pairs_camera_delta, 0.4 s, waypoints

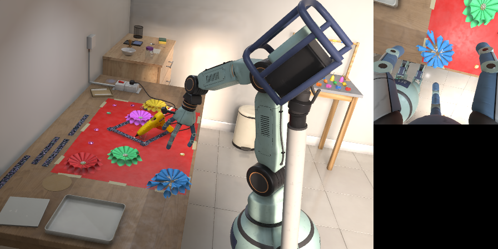R -44 63 1522, -33 85 40, 34 -29 89, 136, tips 0 -76 147, 78 45 143, -53 31 151. Base. Camera 1722, 13 -88 -45

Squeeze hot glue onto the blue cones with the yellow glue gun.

position x=-27 y=-24 z=+56 rotation rx=+10.6 ry=-1.0 rz=+1.3 grip=-9 thumb thumb_x=+0 thumb_y=+3 thumb_z=+1 index index_x=+0 index_y=+0 index_z=+0 middle middle_x=+12 middle_y=-6 middle_z=+1 | base forward=+0 left=+0 turn_left=+0.0
